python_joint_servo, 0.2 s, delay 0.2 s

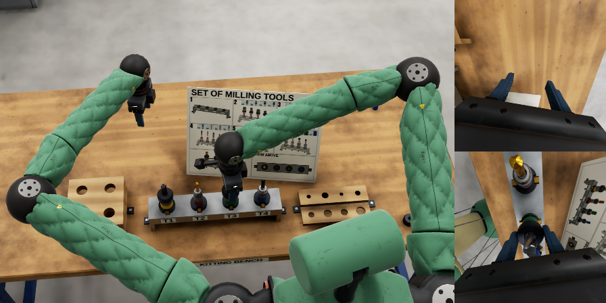R joints 112 6 -103 115 -74 72 6, 505 218 953, 0 0 -100, 99 15 0, 50. L joints 110 61 -111 95 -81 85 108, 802 478 952, 0 0 -100, 97 -23 0, 65. Torso joints 566. Base. Camera -387 272 2426, 57 -3 -82, -5 -100 0
right.servo_j([1.955, 0.099, -1.793, 2.003, -1.294, 1.255, 0.101])
right.gripper.move(0.050)
left.servo_j([1.916, 1.073, -1.938, 1.656, -1.421, 1.487, 1.885])
left.gripper.move(0.065)
torso.move(0.566)
base.move(0.000, 0.000, 0.000)

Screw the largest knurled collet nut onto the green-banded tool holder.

right.servo_j([2.051, 0.073, -1.876, 2.001, -1.221, 1.150, 0.947])
right.gripper.move(0.040)
left.servo_j([1.915, 1.072, -1.938, 1.654, -1.421, 1.486, 1.884])
